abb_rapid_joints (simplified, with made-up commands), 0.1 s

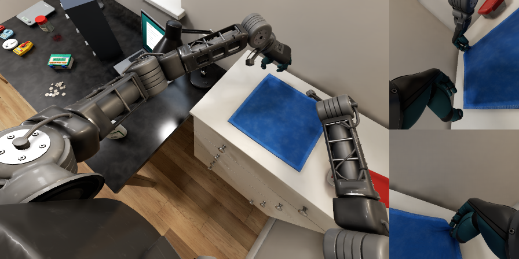R joints 69 8 -74 49 18 -61 71, 787 -105 232, 24 -8 -97, 92 -30 25, 0, tips 15 42 123, 21 58 126, 5 56 125, -13 52 122. L joints 61 26 -48 64 63 -55 -38, 751 170 283, 32 9 -94, -56 82 -11, 41, tips 15 -19 124, 21 -74 125, 4 -75 125, -13 -75 122. Torso joints 498. Base. Head 47 69. Camera 198 41 806, 25 26 -93, 73 -69 0
T_ROB_R: MoveAbsJ [69.0,8.4,-73.7,48.6,17.9,-61.3,71.1], v10, fine, tool0;
T_ROB_R: g_MoveTo 0.1;
T_ROB_R: Set_thumb [15.0,41.7,122.6];
T_ROB_R: Set_index [21.4,57.8,125.5];
T_ROB_R: Set_middle [4.5,55.9,124.6];
T_ROB_R: Set_ring [-12.8,52.0,122.1];
T_ROB_L: MoveAbsJ [60.8,25.9,-48.3,64.0,62.9,-54.8,-38.2], v10, fine, tool0;
T_ROB_L: g_MoveTo 40.7;
T_ROB_L: Set_thumb [14.7,-18.9,124.3];
T_ROB_L: Set_index [21.1,-74.4,125.3];
T_ROB_L: Set_middle [3.9,-74.8,125.2];
T_ROB_L: Set_ring [-12.8,-75.0,122.0];
Set_torso [498.0];
Set_base [0.0,0.0,0.0];
Set_head [46.7,68.8];

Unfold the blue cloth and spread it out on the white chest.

T_ROB_R: g_MoveTo 0.0;
T_ROB_R: Set_thumb [16.2,50.3,119.8];
T_ROB_R: Set_index [20.6,49.2,122.5];
T_ROB_R: Set_middle [4.7,53.1,123.3];
T_ROB_R: Set_ring [-12.8,52.4,122.0];
T_ROB_L: MoveAbsJ [60.2,26.9,-48.5,67.2,56.2,-55.5,-24.4], v150, fine, tool0;
T_ROB_L: g_MoveTo 41.6;
T_ROB_L: Set_thumb [14.8,-18.6,124.4];
T_ROB_L: Set_ring [-12.8,-75.2,122.1];
